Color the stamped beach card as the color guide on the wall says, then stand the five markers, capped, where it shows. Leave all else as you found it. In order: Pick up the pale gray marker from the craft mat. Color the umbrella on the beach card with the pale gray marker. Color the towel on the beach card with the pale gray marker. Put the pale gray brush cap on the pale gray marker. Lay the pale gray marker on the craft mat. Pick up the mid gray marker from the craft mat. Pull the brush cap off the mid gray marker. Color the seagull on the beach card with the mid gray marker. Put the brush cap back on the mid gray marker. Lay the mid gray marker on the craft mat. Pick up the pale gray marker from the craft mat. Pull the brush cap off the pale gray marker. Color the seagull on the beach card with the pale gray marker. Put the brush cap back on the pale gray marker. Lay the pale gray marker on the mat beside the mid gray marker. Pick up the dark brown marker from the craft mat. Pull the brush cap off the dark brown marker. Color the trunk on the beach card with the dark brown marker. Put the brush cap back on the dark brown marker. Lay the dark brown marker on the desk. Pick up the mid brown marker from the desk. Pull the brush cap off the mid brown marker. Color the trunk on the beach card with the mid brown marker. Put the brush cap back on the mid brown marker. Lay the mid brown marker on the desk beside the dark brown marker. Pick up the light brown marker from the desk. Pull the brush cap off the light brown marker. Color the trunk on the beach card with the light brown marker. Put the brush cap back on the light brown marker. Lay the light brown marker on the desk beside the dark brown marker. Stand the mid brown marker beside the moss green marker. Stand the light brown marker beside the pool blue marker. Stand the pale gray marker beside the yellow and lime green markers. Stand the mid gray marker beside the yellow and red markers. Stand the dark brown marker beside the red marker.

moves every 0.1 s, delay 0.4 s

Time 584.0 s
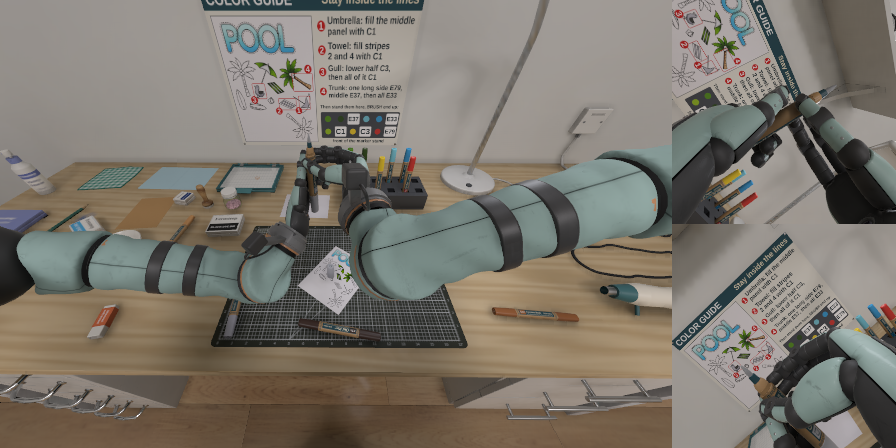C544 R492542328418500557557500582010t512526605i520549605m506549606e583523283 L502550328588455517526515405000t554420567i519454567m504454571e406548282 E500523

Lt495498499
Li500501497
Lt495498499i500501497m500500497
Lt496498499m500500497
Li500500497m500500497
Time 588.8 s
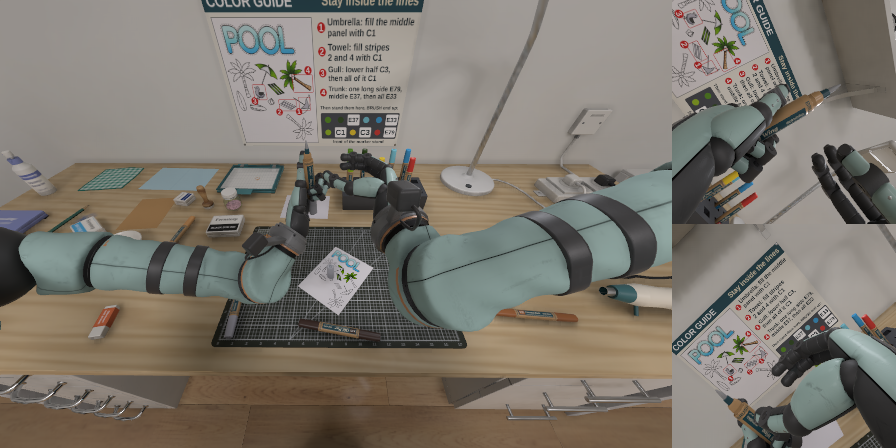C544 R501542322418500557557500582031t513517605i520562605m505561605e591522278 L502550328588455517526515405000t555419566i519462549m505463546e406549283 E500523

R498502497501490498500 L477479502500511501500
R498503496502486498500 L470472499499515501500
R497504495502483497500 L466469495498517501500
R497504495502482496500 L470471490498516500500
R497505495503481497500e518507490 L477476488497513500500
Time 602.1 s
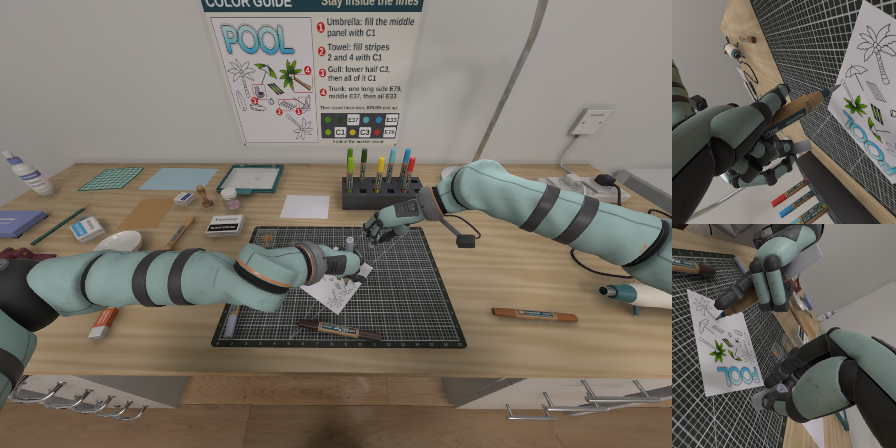C544 R522589331474595518403475497004t513531605i521546605m505550605e606552273 L506587322515545588403490521000t555419566i519462549m505463546e405561281 E500523

L502506497
L502507497
L502506497
L501504498
L500502499e501500501
hold
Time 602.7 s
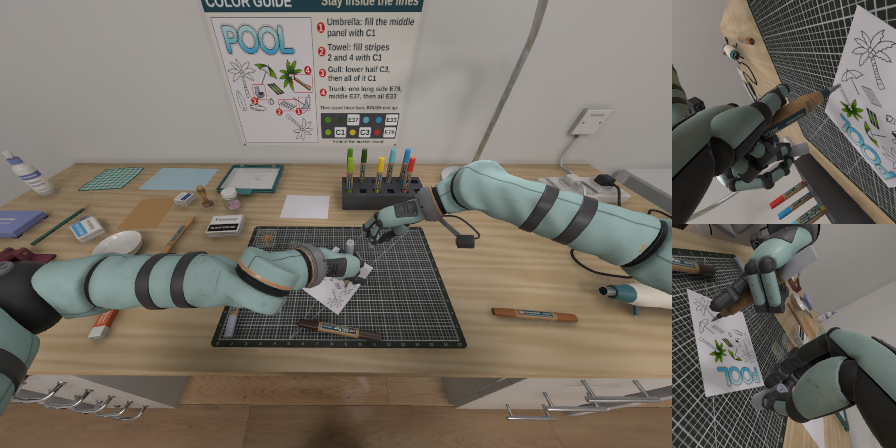C544 R522590331474595518403475497004t513531605i521546605m505550605e606552274 L507589321515545588403490521000t555419566i519462549m505463546e405562281 E500523

L499499499
L498499499
L498499499
hold
L499499499
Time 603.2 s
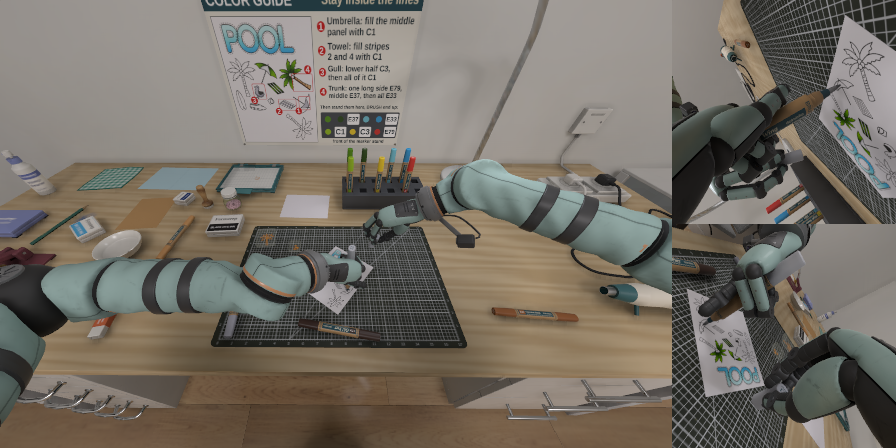C544 R522589331474595518403475497004t513531605i521546605m505550605e606551274 L507591321515545588403490521000t555419566i519462549m505463546e406564281 E500523

hold
L500499499
L501499499
Rt500511496i498496499m500493497
L501498499
L501498500
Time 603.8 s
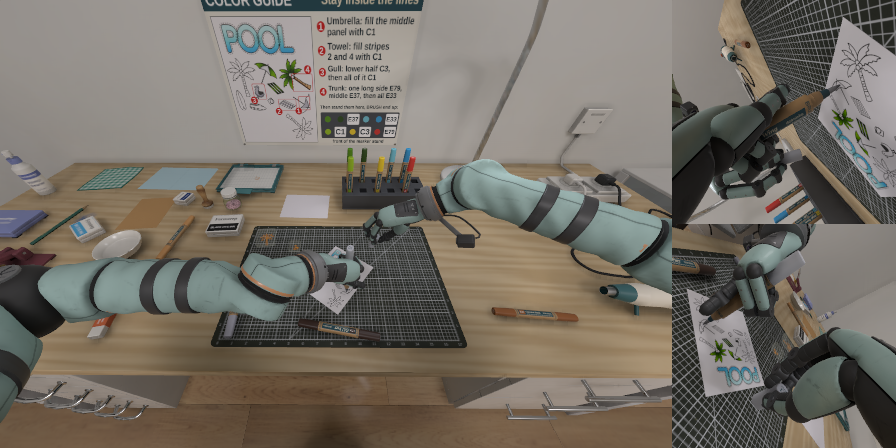C544 R522589331474595518403475497004t513531605i521546605m505550605e606552274 L507591321515545588403491521000t555419566i519462549m505463546e405564281 E500523

L501499500
L501499500
hold
L499499499
L498499499
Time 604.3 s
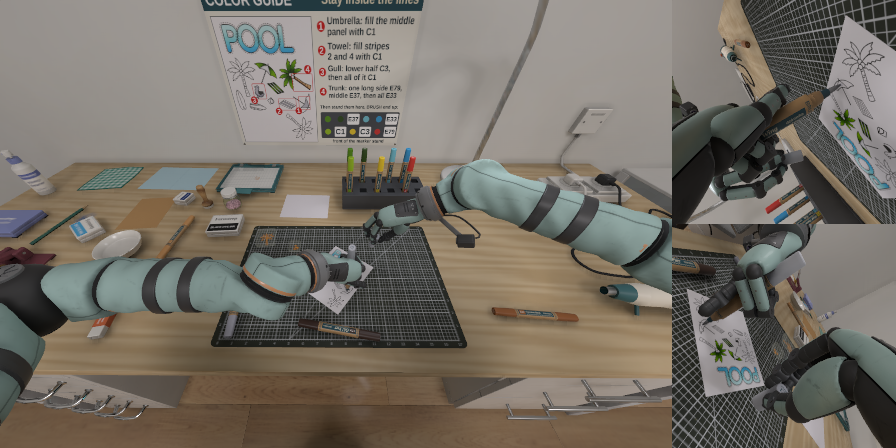C544 R522589331474595518403475497004t513531604i520546606m505550605e606552273 L507591321515545588403490521000t555419566i519462549m505463546e406564281 E500523

L498498499
hold
hold
L499497499
L499495498
L499494499
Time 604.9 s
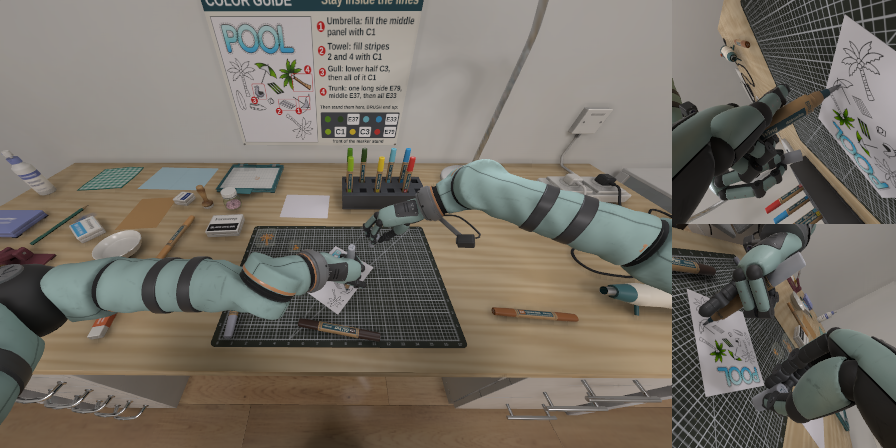C544 R522589331474595518403475497004t513531604i520546606m505550605e606552274 L507591321515545588403490521000t555419566i519462548m505463546e405564281 E500523

L499494500
hold
hold
L500498499
hold
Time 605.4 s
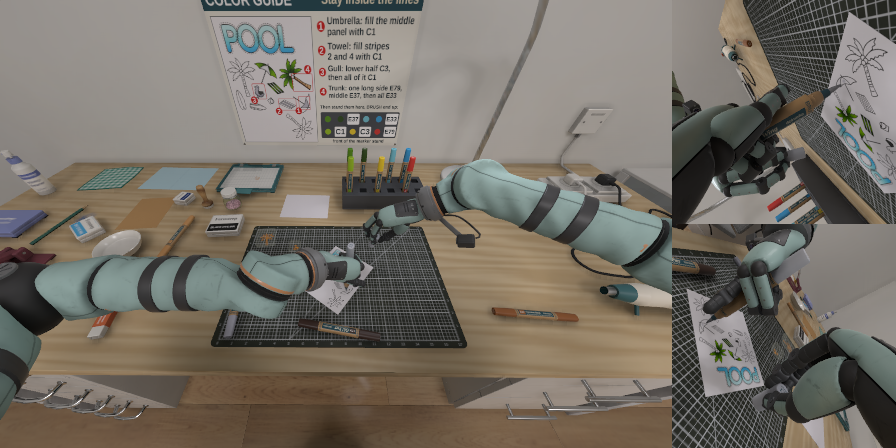C544 R522589331474595518403475497004t513531604i520546606m505550605e606551273 L507590321515545588403490521000t555419566i519462548m505463546e405563281 E500523

hold
L501501499
L501503499
L500503499
L500502499
L498500499
L497499499
L497499499
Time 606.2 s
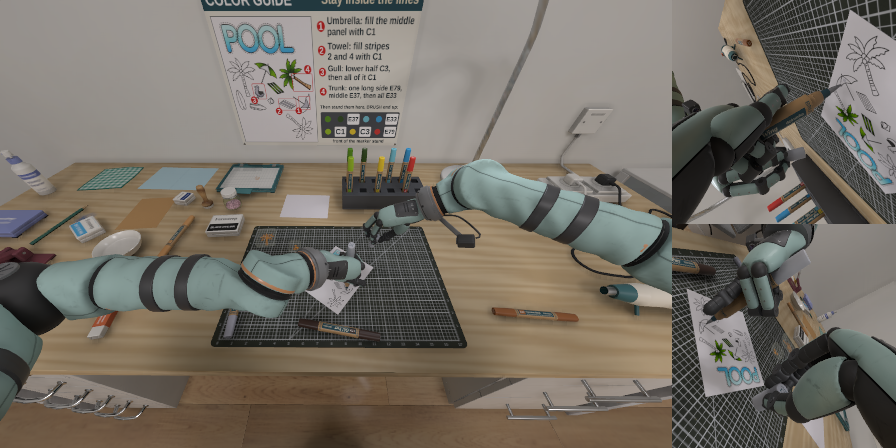C544 R522589331474595518403475497004t513531604i520546606m505550605e606551273 L507590321515545588403490521000t555419566i519462548m505463546e405563281 E500523

L498499499
L498499499
hold
hold
hold
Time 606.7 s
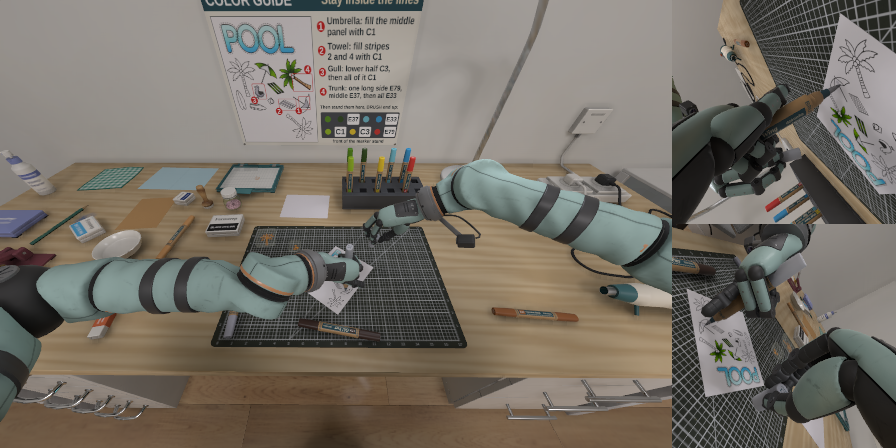C544 R522589331474595518403475497004t513531604i520546606m505550605e606551273 L506591321515545588403490521000t555419566i519462548m505463546e405564280 E500523

L501498498
hold
L501499498
L502499498
L502498497
L502498498
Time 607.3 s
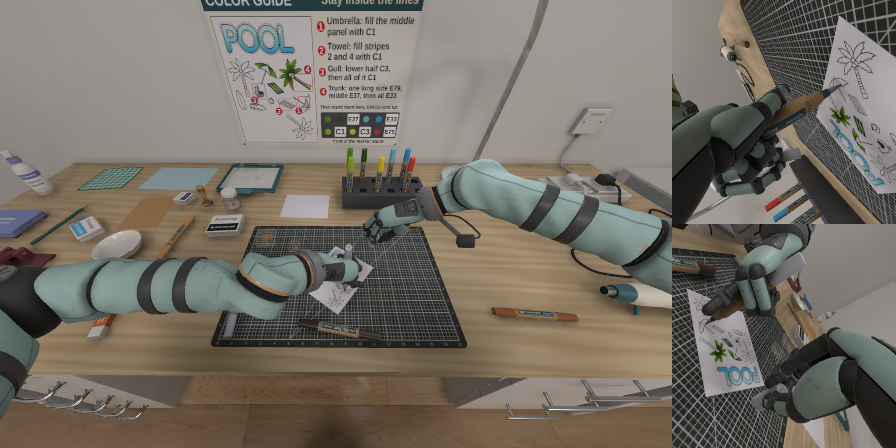C544 R522589331474595518403475497004t513531604i520546606m505550605e606552273 L506591321515545588403490521000t555419566i519462548m505463546e404563280 E500523

L502499498
L502499498
L501498499
L501498500
L501499501
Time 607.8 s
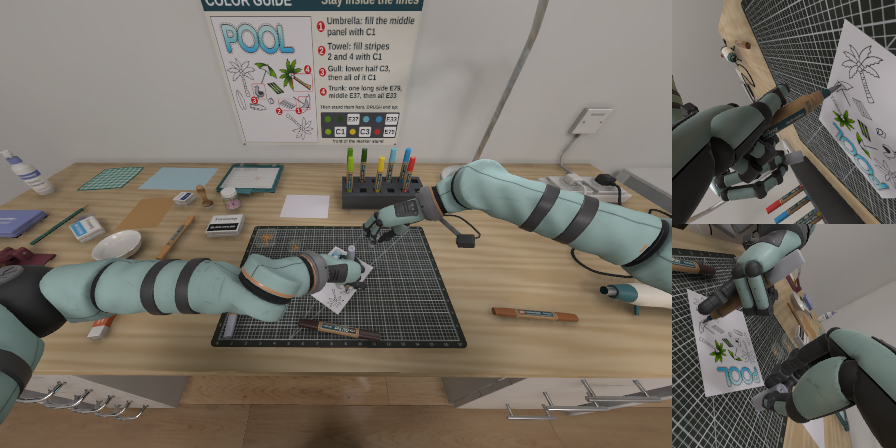C544 R522589331474595518403475497004t513531604i520546606m505550605e606551273 L507591320515545588403490521000t555419566i519462548m505463546e405564281 E500523

L501499501
L501498501
L501498501
L501499501
L500499501
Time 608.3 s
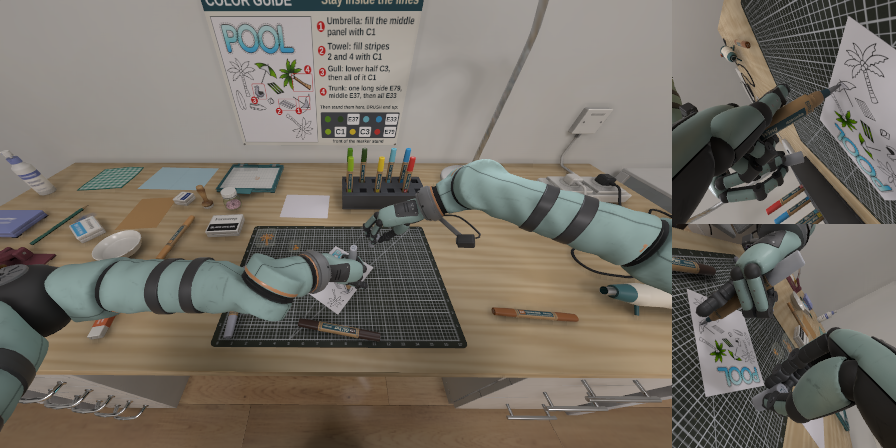C544 R522589331474595518403475497004t513531604i520546606m505550605e606552273 L508591321515545588403490521000t555419566i519462548m505463546e406564281 E500523

L500498501
hold
L500499500
hold
Rt500510497 L499499498
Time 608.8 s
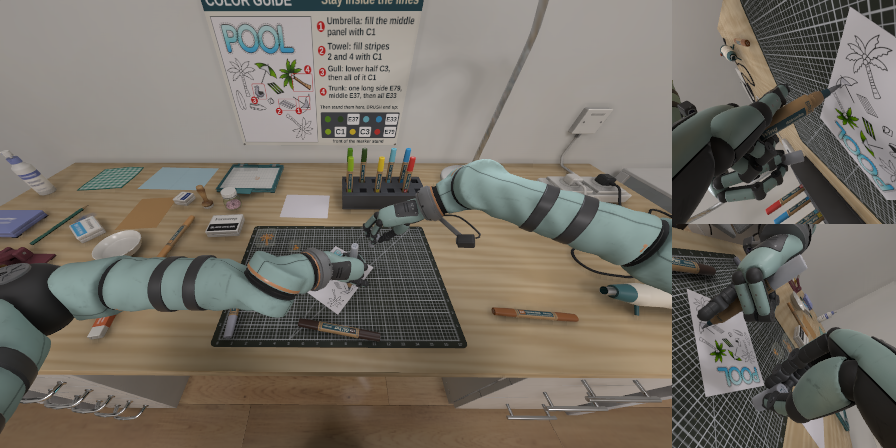C544 R522589331474595518403475497004t513531604i520546606m505550605e606551274 L508591322515545588403490521000t555419566i519462548m505463546e407564281 E500523

hold
L498498498
L498498498
L498499498
L498499497
L497498497
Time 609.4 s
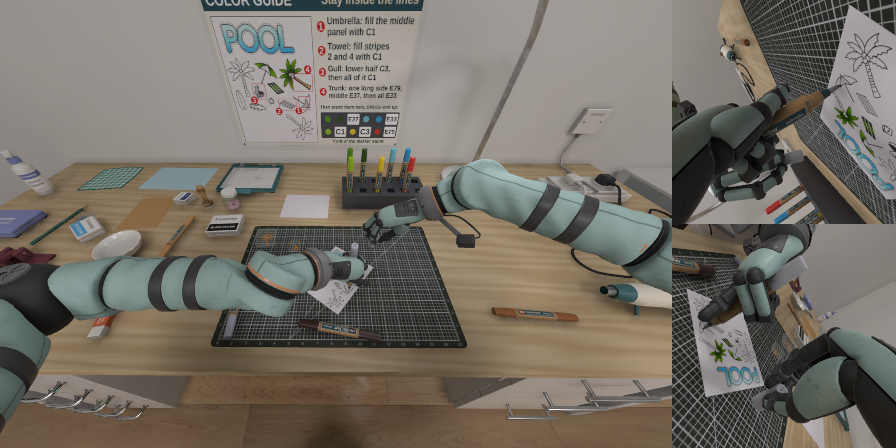C544 R522589331474595518403475497004t512531605i520546605m505550605e606551273 L508591322515545588403490521000t555419566i519462548m505463546e407564281 E500523

hold
L499499499
L499498500
L497496501
L495494501
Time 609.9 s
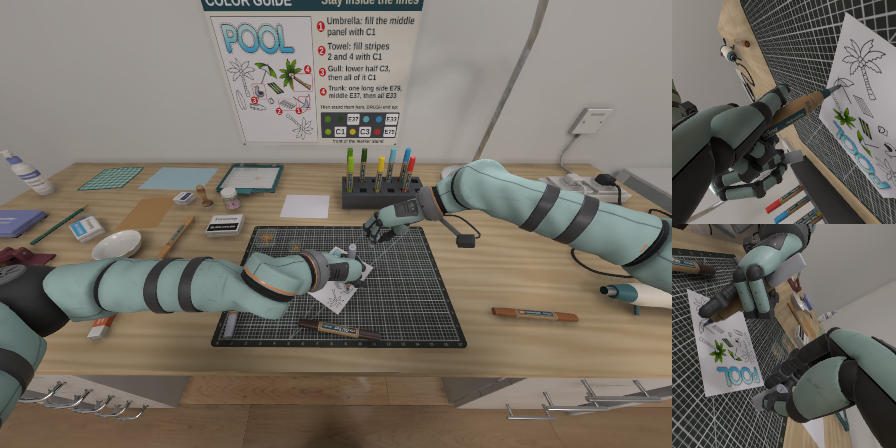C544 R522589331474595518403474497004t512531605i520546605m505550605e606552274 L507591321515545588403490521000t555419566i519462548m505463546e406564281 E500523

L493493502
L492495503
L494497502
L498498500
hold
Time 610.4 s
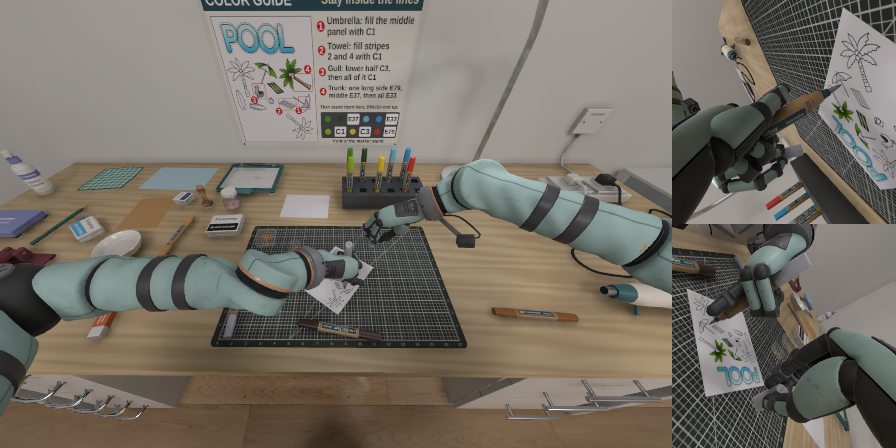C544 R522589331474595518403474497004t512531605i520546605m505550605e606551273 L506590322515545588403490521000t555419566i519462548m505463546e404563280 E500523

hold
L500501499
L500504499
L500504499
L500502499
hold
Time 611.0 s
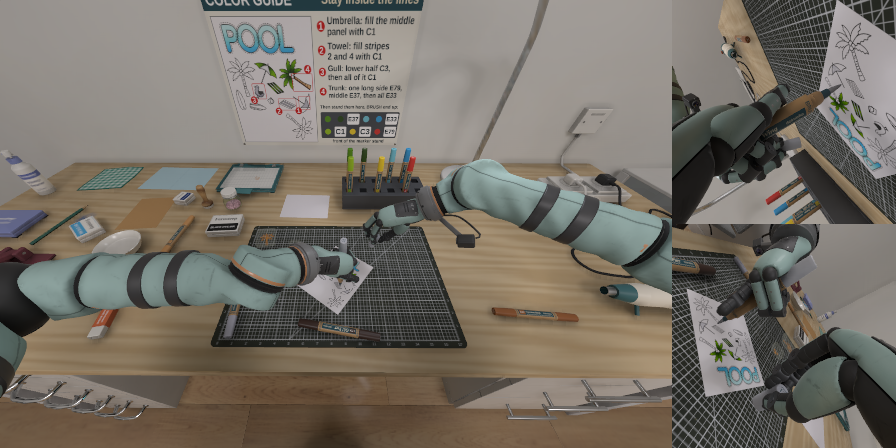C544 R522589331474595518403475497004t512531605i520546605m505550605e606551273 L504589323515544588403490521000t555419566i519462548m505463546e403561280 E500523

L499498500
L499498502
L499499502
L498499501
L498498501
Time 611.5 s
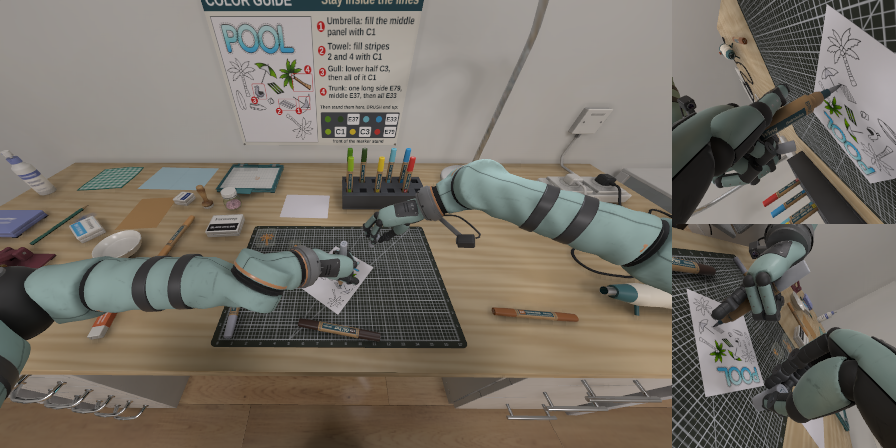C544 R522589331474595518403475497004t512531605i520546605m505550605e606551273 L504591323515545588403490521000t555419566i519462548m505463546e403563279 E500523

L499498501
L499499501
L499499501
L499498501
Rt502510496i500497498m499492496 L498498502
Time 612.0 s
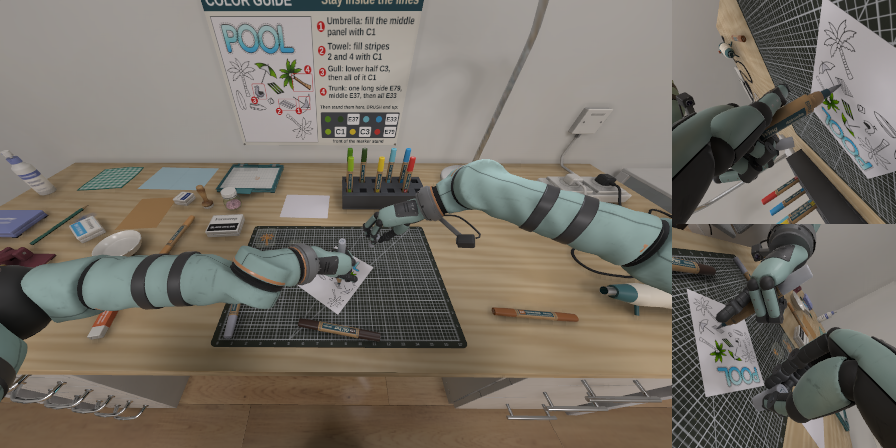C544 R522589331474595518403475497004t512531605i520546605m505550605e606552274 L503591325515545588403490521000t555419566i519462548m505463546e402562279 E500523

hold
L499499500
L499499500
L499499500
Rt499510497m500494497 L499498500
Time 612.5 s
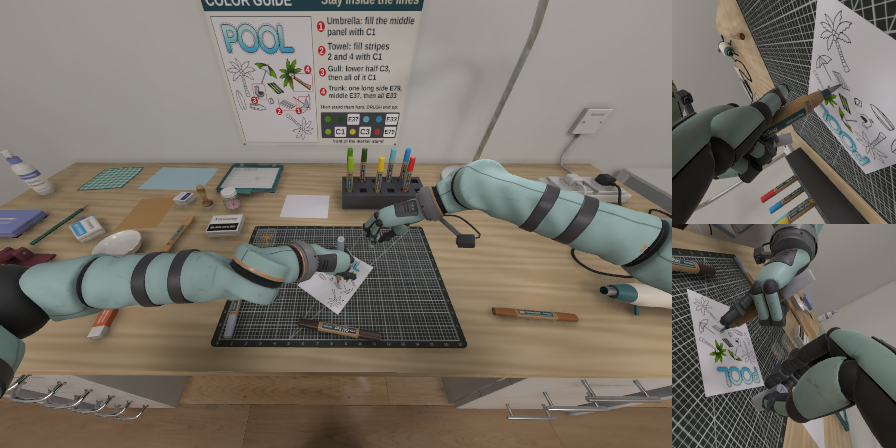C544 R522589331474595518403475497004t512531605i520546605m505550605e606551273 L503591326515545588403490521000t555419566i519462548m505463546e402562279 E500523

L498497500
L497497499
L498498499
L499500499
L500500498
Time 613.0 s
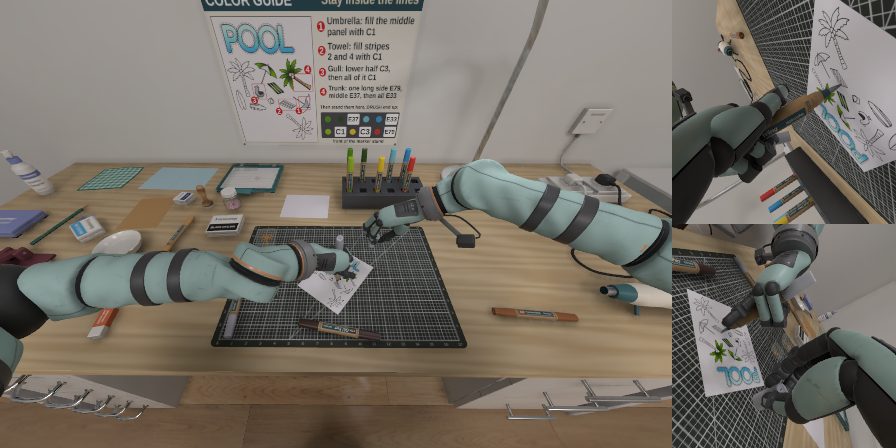C544 R522589331474595518403475497003t514531604i521546605m504549604e606552274 L502591326515545588403490521000t555419566i519462548m505463546e402561279 E500523

L501499497
L501499496
L501498496
L501498497
L501499497
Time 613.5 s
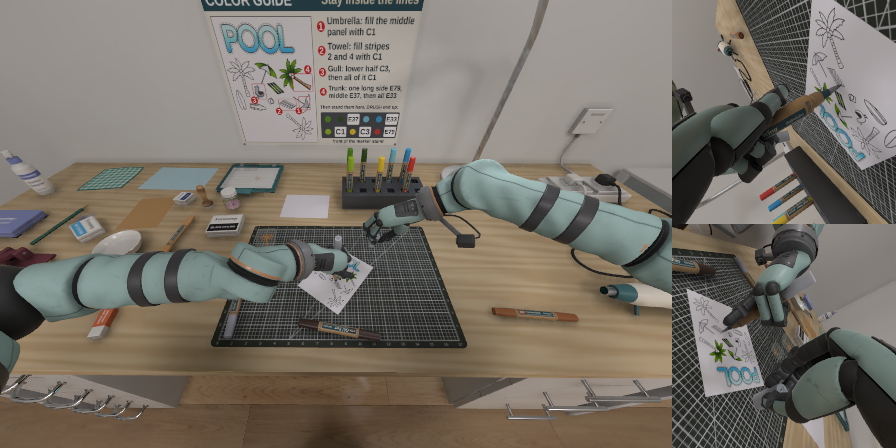C544 R522589331474595518403475497004t514531604i520546605m504549604e606551273 L502591326515545588403490521000t555419566i519462548m505463546e401561279 E500523

Rt498510497m500494498 L501499497
L501498497
L501498497
L501499497
L501499496
